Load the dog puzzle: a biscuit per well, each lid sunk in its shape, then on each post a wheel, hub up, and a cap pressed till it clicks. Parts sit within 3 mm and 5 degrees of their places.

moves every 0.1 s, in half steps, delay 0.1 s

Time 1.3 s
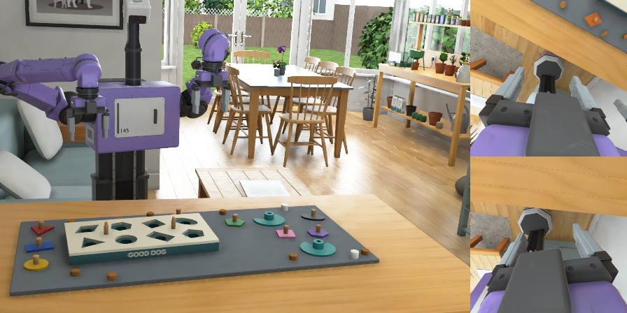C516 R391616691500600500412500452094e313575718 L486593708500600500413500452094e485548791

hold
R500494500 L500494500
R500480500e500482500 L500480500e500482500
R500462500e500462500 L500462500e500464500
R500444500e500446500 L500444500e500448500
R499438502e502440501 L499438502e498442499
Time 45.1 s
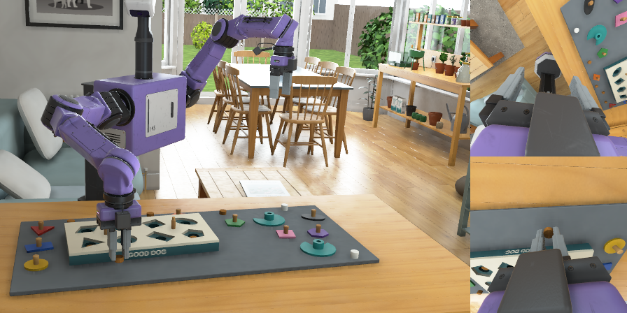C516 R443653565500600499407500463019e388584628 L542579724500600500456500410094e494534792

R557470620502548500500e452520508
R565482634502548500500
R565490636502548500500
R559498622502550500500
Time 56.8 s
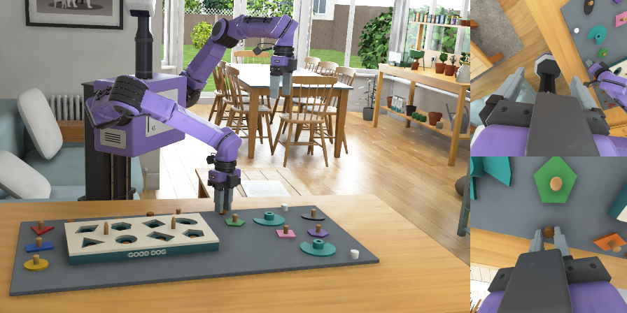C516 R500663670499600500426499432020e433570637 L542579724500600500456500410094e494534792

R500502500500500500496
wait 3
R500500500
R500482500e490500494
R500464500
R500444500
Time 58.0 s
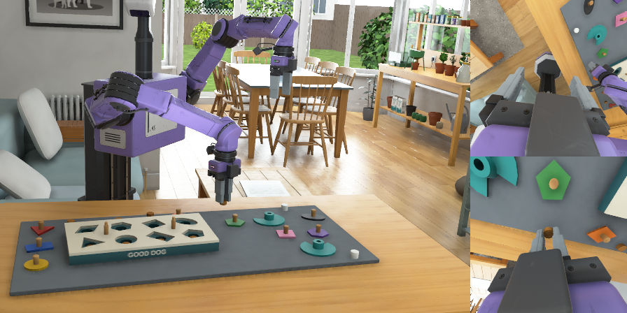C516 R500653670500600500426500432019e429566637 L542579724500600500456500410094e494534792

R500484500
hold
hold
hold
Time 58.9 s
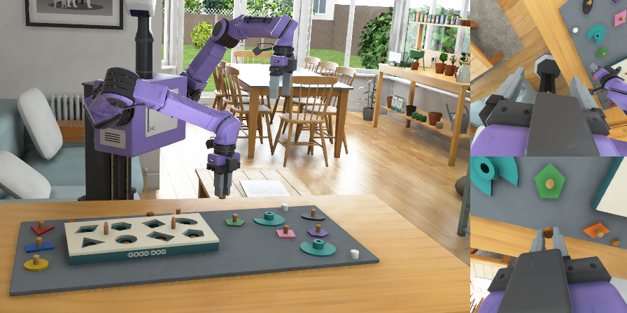C516 R497650668500600499424499435019e423565637 L541580720500600500453500412094e495534788

R496500496 L496498494 B500500440
B500500431
L497500496 B500500424
R498500498 B500500420
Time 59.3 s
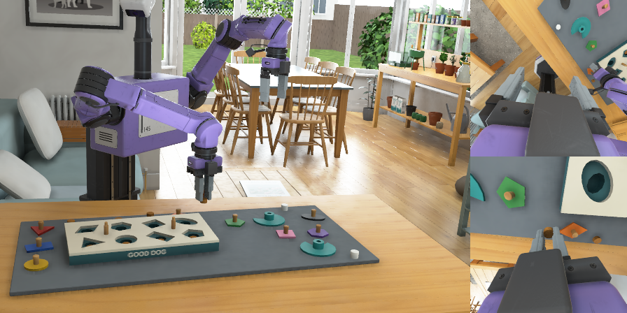C516 R479650654500600500414500448019e400565637 L532579698500600500438500421094e499534772

B500500419
B500500421
B500500425
B500500431
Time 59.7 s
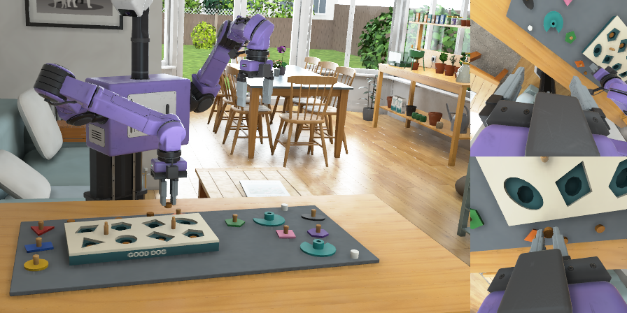C516 R454650642500600500405500469019e372565643 L515580673500600500422500437094e499535753

B500500441
B500500452
R504500502 L502498503 B500500466
B500500480
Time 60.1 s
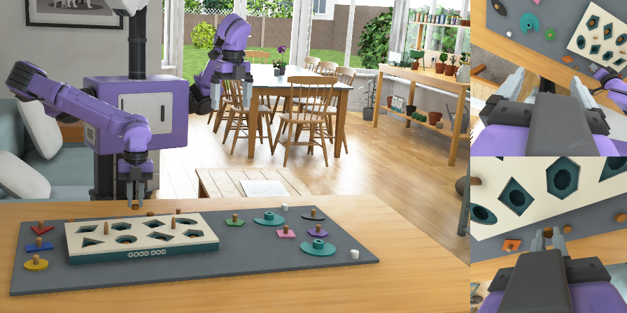C516 R436650637500600500402500483019e359565649 L501580659500600500414500449094e497535743

L505500504
R504498502
R504498502
hold
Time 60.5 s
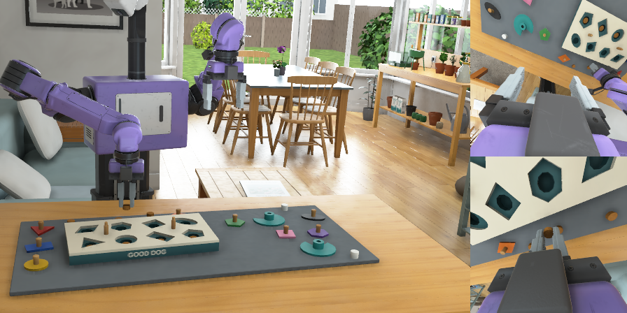C516 R432650637500600500401500486019e355565651 L497579657500600500412500452094e497534740

R500500500
hold
hold
hold
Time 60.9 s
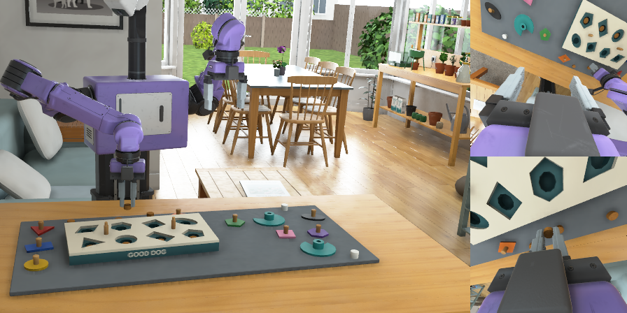C516 R432650637500600500401500486019e355565651 L498580657500600500412500452094e497534740

R501500492
R501500482
R500500463
R498500444
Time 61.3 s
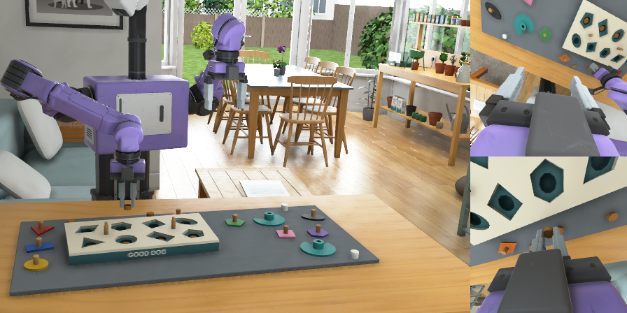C516 R432650636500600500401500486019e355565651 L498580657500600500412500452094e497534740

R499502426
R501502414500498500500e513524488
R500506420
R499506433
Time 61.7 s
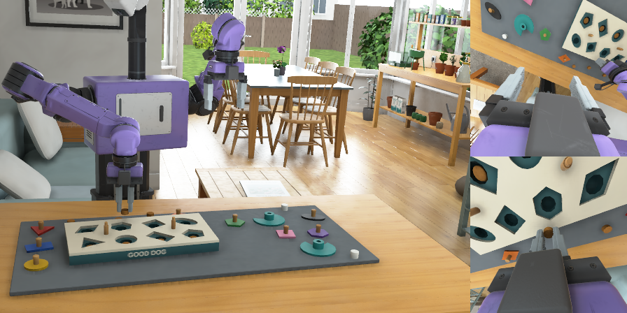C516 R432650624500600500401500486019e358568649 L498580657500600500412500452094e497534740

R500510453
R500512470
R501512484
R500512493
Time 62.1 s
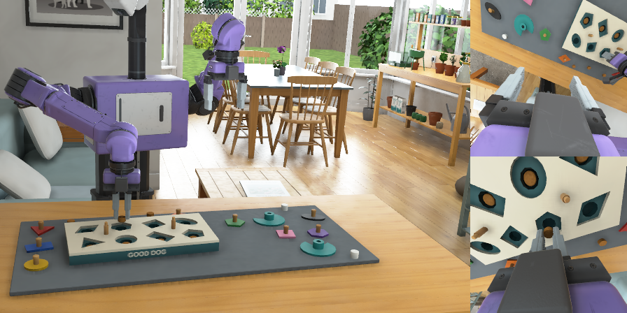C516 R432652616500600500401500485019e359570648 L498580657500600500412500452094e497534740

R499508498500498500500
hold
hold
hold
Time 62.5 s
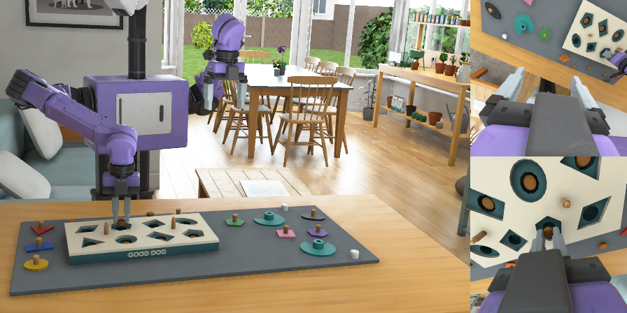C516 R432653615500600500401500484019e360571648 L498580657500600500412500452094e497534740

R500508500
R498518501
R497524500
R499526498
R500520500
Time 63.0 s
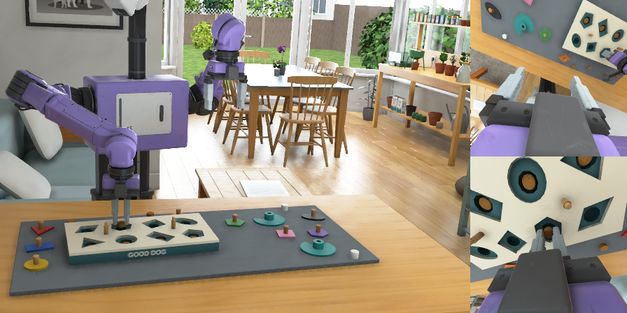C516 R432655616500600500401500484019e360571648 L498580657500600500412500452094e497534740

R500516500
hold
R500504500499500498510
R500500500499500498506
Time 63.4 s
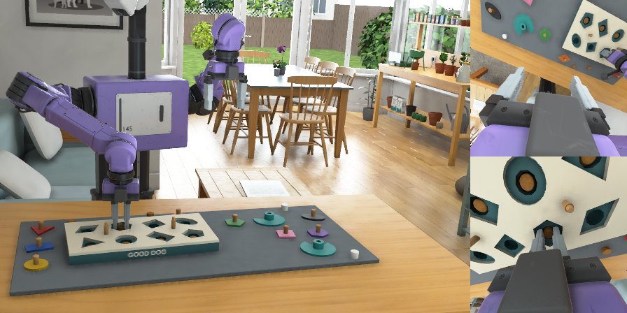C516 R432658615500600500401500484021e360573647 L498580657500600500412500452094e497534740

hold
R500490500
R500482500
R500478500
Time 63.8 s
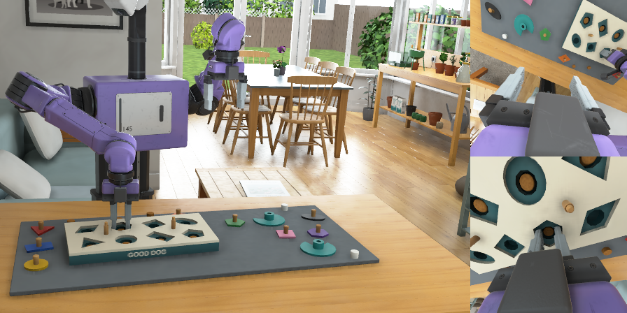C516 R432658615500600500401500484025e360572647 L498580657500600500412500452094e497534740

R500482503e496498501
R500488503
R500494500
hold
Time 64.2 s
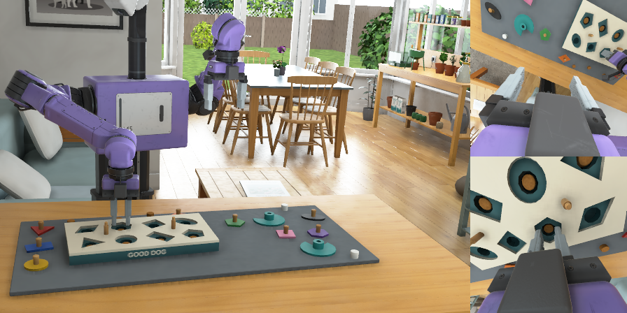C516 R432655616500600500401500484025e359572648 L498580657500600500412500452094e497534740

hold
hold
hold
R492490506
R482482509
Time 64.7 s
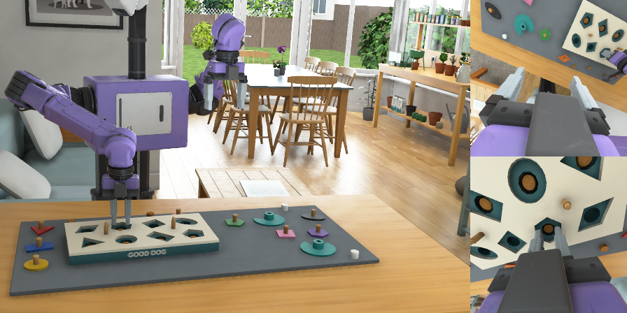C516 R432655615500600500401500484025e359572648 L498580657500600500412500452094e497534740

R463478518
R446480525
R425488537e418496521
R405494544501498502509e399506529
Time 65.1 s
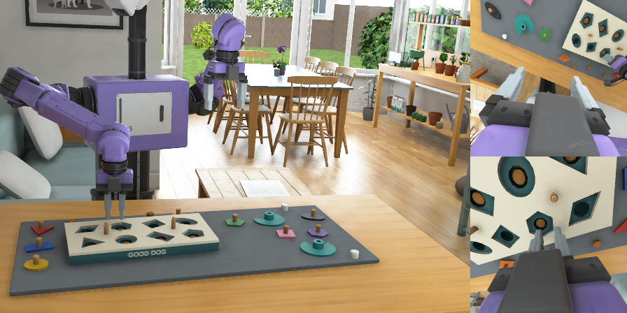C516 R424652619501600499401501484025e351569650 L498580657500600500412500452094e497534740

R387500553e382516539
R375504557e370530550
R381506557501498502500
R393510553501496502500
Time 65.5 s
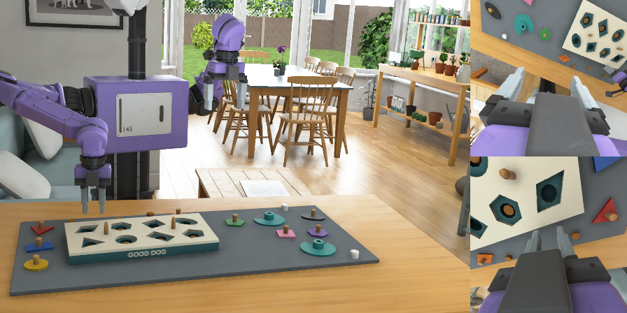C516 R406652627501600500401500483034e331573657 L498580657500600500412500452094e497534740

R415512544
R437516533
R458516521501498502500
R472518513
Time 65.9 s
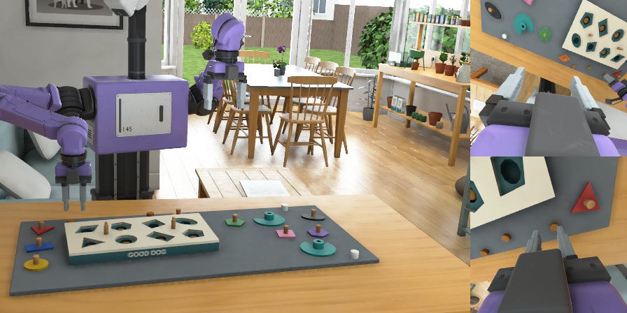C516 R394654634501600500402501482034e318581665 L498579657500600500412500452094e497534740

R485516506
R492514503
hold
hold
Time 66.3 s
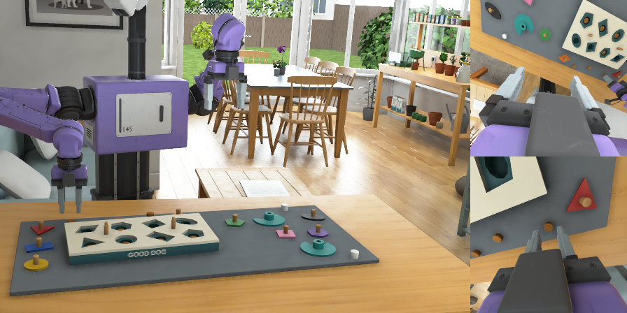C516 R392656634500600500402500481034e317583666 L498580657500600500412500452094e497534740

R500502500
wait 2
R500512503500500500495
R501522504
R501532504
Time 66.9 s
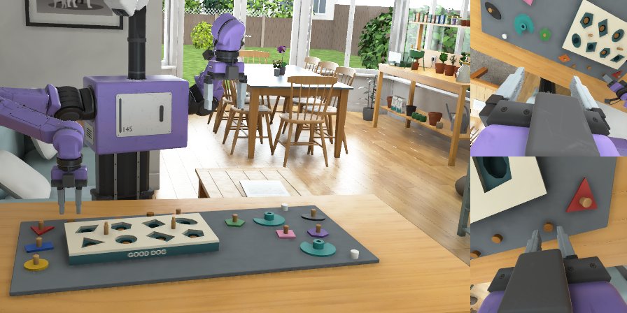C516 R392657634500600500402500481033e317583666 L498580657500600500412500452094e497534740

R501532502
R500526500
R500520500500500500495
R500512500
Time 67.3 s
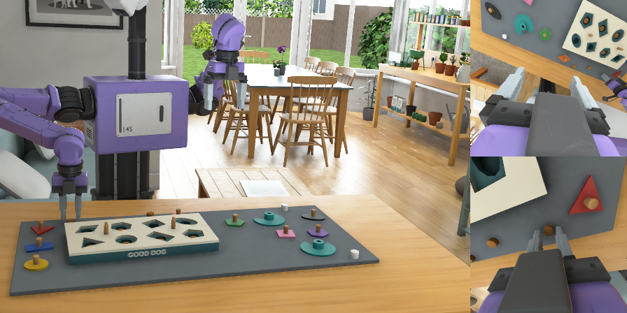C516 R392662635500600500402500481029e318583665 L498580657500600500412500452094e497534740

R500508500500500500495
hold
R500504500500500500496
hold
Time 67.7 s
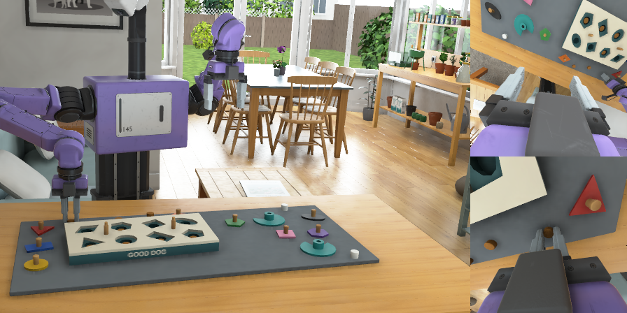C516 R392663635500600500402500481020e318583664 L498579657500600500412500452094e497534740

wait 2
R500500500
R504488495
R507474490
R516456478
R523446468e522476486
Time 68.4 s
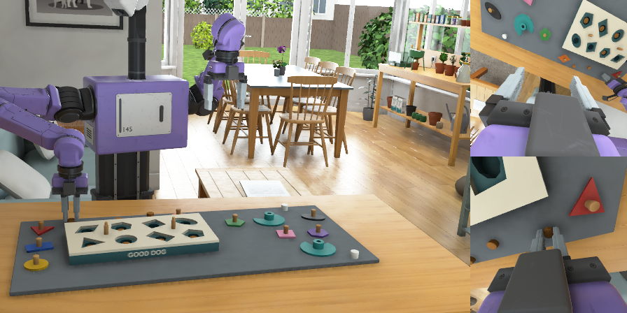C516 R393660633500600500402500481019e319581664 L498580657500600500412500452094e497534740

R534442455
R543446440500498500500
R555458423
R563470410
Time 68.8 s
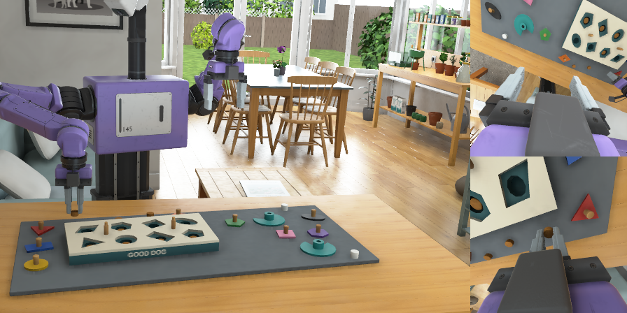C516 R398652626500600500402500481019e323577661 L498579657500600500412500452094e497534740

R562484413e586474458
R555494423e574488465
R541504444499498498500
R529510458
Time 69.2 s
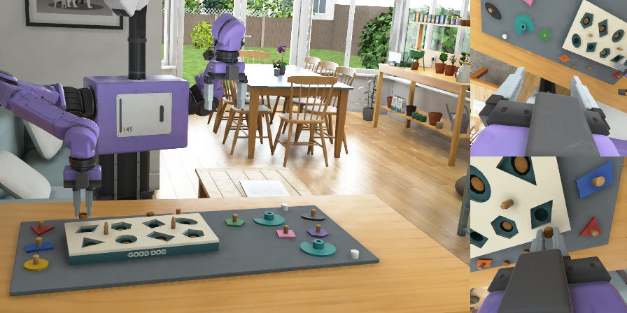C516 R407650613499600501402500480019e337572654 L498580657500600500412500452094e497534740

R518514474
R510516483
R506516491
R502514496
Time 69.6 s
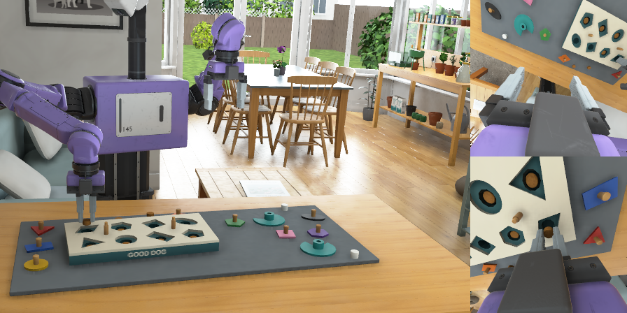C516 R410652608500600500402500479019e343572651 L498580657500600500412500452094e497534740

hold
hold
hold
hold
R500510500
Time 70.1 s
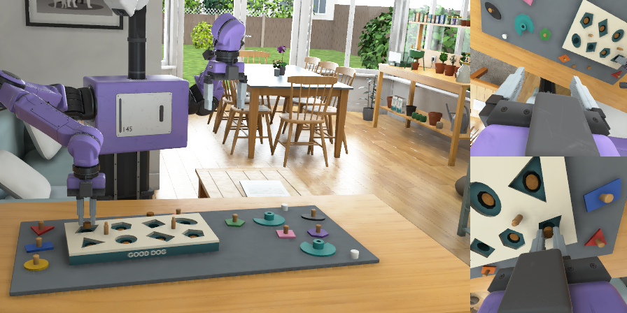C516 R411653608500600500402500480019e343573651 L498580657500600500412500452094e497534740

R500520500
R500522500
R500518500
R500510500
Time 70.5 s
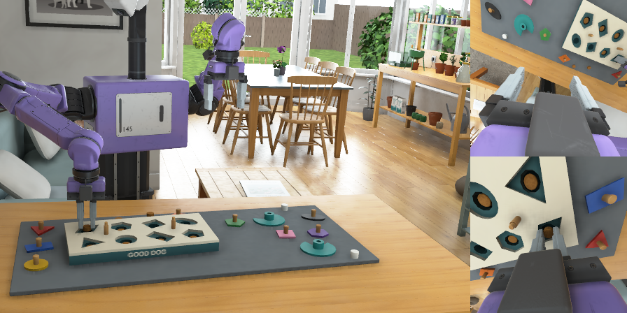C516 R410656608500600500402500480019e344573651 L498580657500600500412500452094e497534740

R498504501500500500510
R500502500500500500509
R500500500
hold
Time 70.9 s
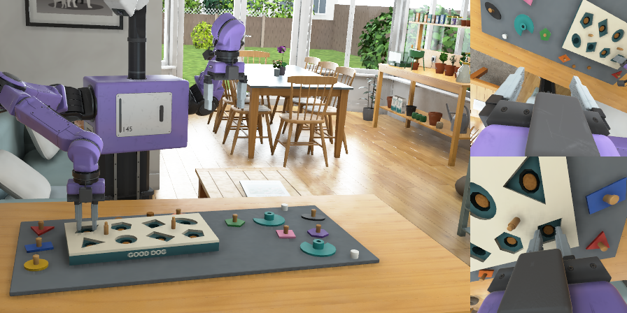C516 R410657608500600500402500480028e344574651 L498580657500600500412500452094e497534740

R500498500
R500490500
R501480502
R501478502
R500480500
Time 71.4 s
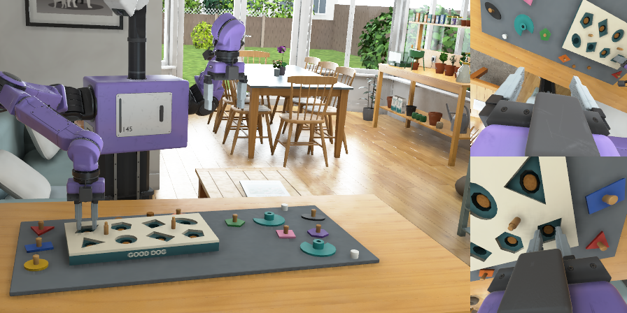C516 R410656608500600500402500480028e344573651 L498580657500600500412500452094e497534740

hold
hold
hold
hold
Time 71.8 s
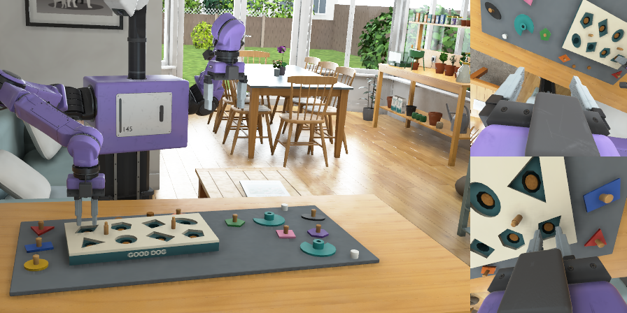C516 R410653608500600500402500480028e343572651 L498580657500600500412500452094e497534740

R503498508
R505498516498498501500e496502501
R511498532498492501500e494502502
R518498544500486500500
R524498562500478500500
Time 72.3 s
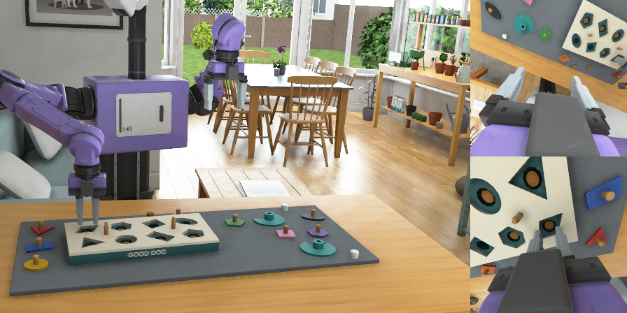C516 R411653610500600500402500479028e343572651 L498580657500600500412500452094e497534740

R532496579500470500505
R541498602500466500500
R548500617500464500500e510488500
R547502615502464499500e512490499
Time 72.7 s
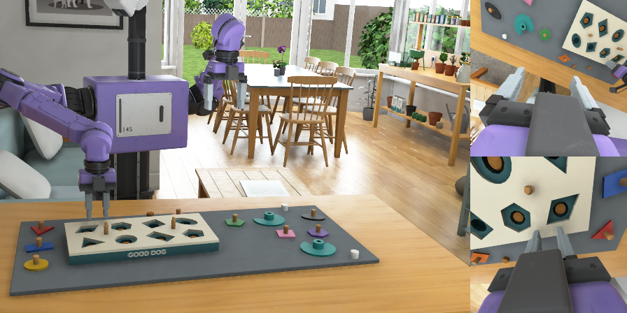C516 R416653621500600499406499465033e343571652 L498580657500600500412500452094e497535740

R539502598500464500500e515494496
R528506574502464499500
R521510554500466500500
R515514536502470499500
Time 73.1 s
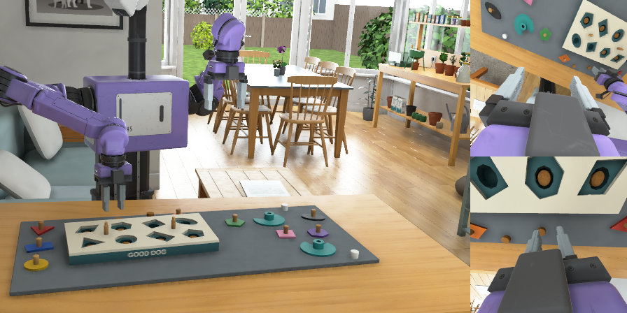C516 R423653639500600499417499445033e345570652 L498580657500600500412500452094e497534740

R510516523501476502500
R505514514501484502500
R502512506
R501508502
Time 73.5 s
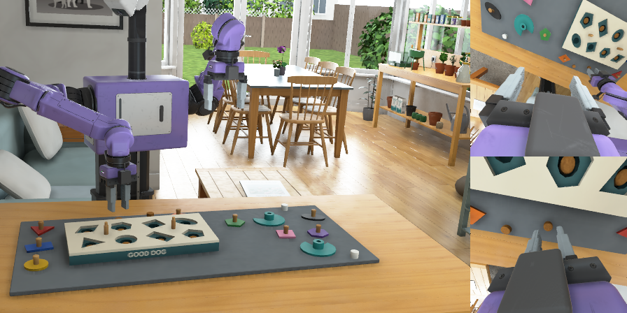C516 R425656643499600500424499435033e347570651 L498580657500600500412500452094e497534740

hold
hold
hold
R498512501502500499495
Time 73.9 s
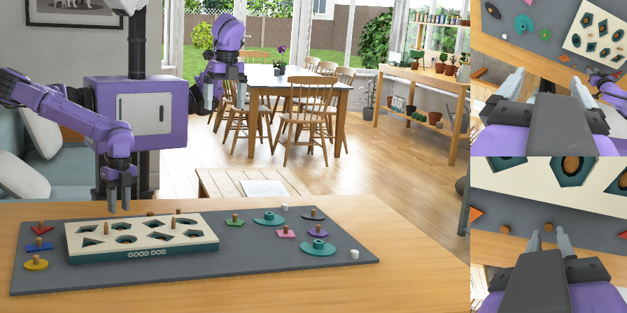C516 R425656643499600500425499434033e347570651 L498580657500600500412500452094e497534740

R500522503
R498532501
R500532500
R500526500
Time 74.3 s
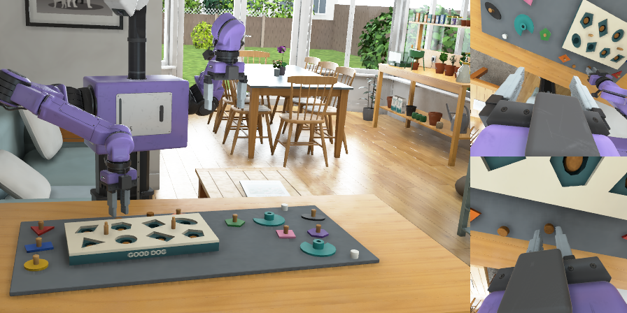C516 R424661643500600500425500434028e348572650 L498580657500600500412500452094e497534740

R501520502499500498495
Re500512497
R498508501500500500495
R500504500
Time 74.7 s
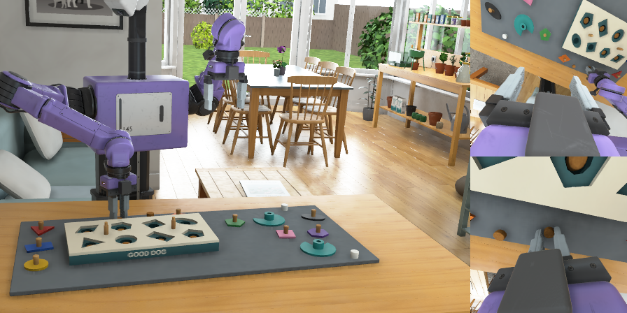C516 R425663643500600500425500434020e348573649 L498580657500600500412500452094e497534740

R500502500500500500496
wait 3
R500500500
R505488496
R511472492
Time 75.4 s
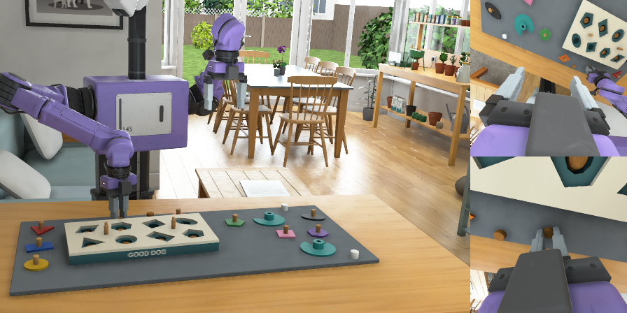C516 R425663643500600500425500434019e348574649 L498580657500600500412500452094e497535740

R524452482
R535442476
R550440467500498500500e540480497
R565446456500496500500e555486493
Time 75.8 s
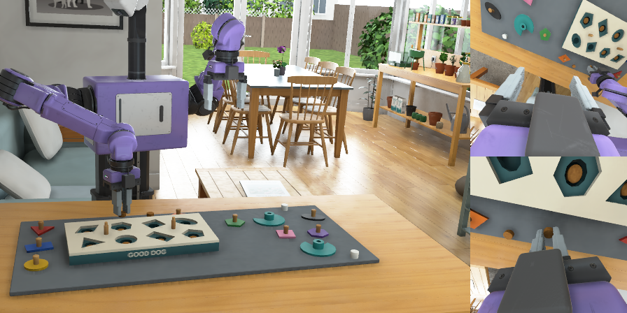C516 R428656640500600500425500434019e350571650 L498580657500600500412500452094e497535740

R585458443e577494489
R598472434500496500500e594502489
R595486436500496500500e596510491
R582496446499494498500e582516493
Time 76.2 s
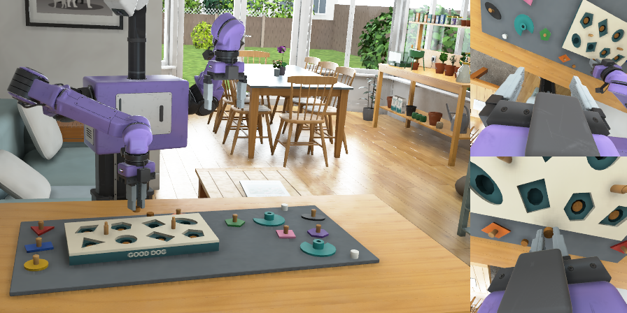C516 R441650631500600501426500432019e361569648 L498580657500600500412500452094e497534740

R562506459e564520495
R543512470499496498500
R527516480499496498500
R518518487
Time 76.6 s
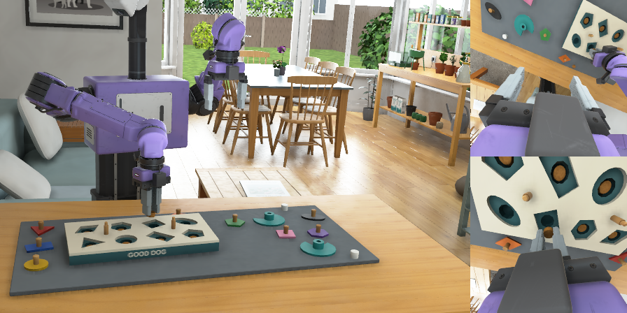C516 R451650624500600501428500431019e373572647 L498580657500600500412500452094e497534740

R510518493
R505516496
hold
hold
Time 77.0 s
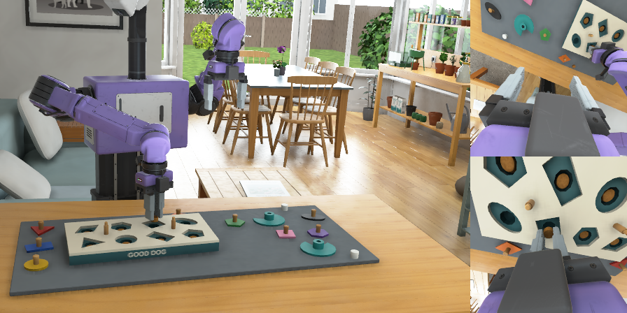C516 R453653623500600500429500430019e376574647 L498580657500600500412500452094e497534740

hold
hold
R500508500
R499518498
R499524498
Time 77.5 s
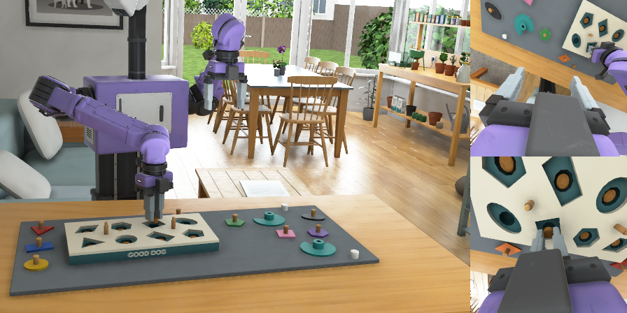C516 R453654623500600500429500430019e376574647 L498580657500600500412500452094e497534740

R499526498
R500520500
R500514500
hold
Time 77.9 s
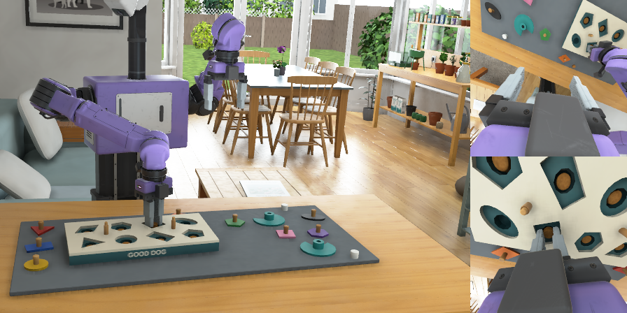C516 R453658623500600500429500430019e377576646 L498580657500600500412500452094e497534740

R498504501500500500510
R498502501500500500506
hold
hold
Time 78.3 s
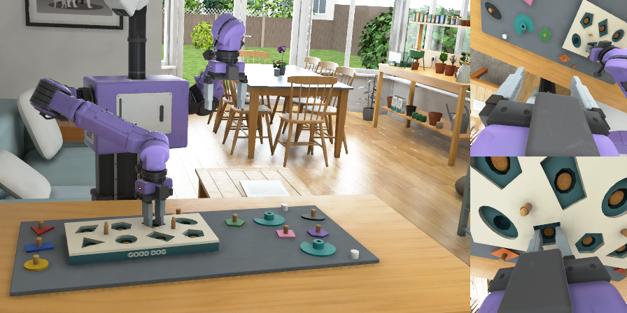C516 R453658623500600500429500430025e377576646 L498580657500600500412500452094e497534740

R500498500
R501490502
R501480502
R501478502
R500480500
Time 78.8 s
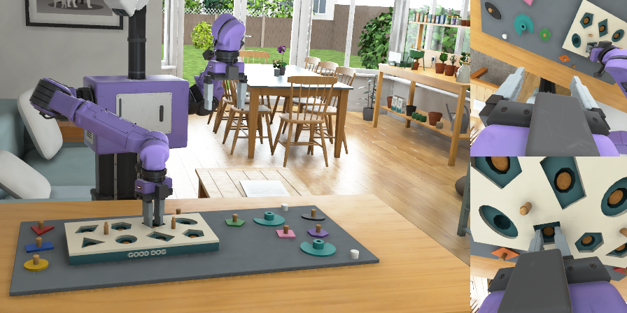C516 R453657623500600500429500430025e377576647 L498580657500600500412500452094e497534740

hold
hold
hold
hold
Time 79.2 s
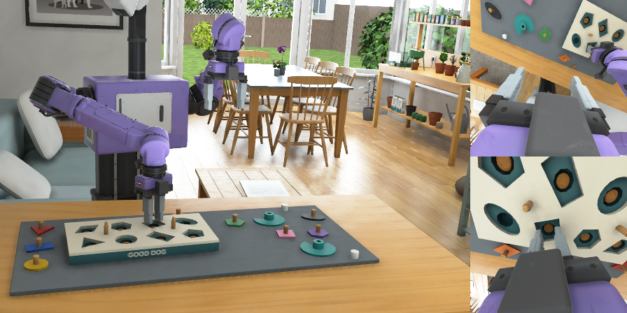C516 R453655623500600500429500430025e376574647 L498580657500600500412500452094e497534740

R499492506e494502499
R496486515
R494484529500506500500
R490484543498512501500
R486490561498518501500
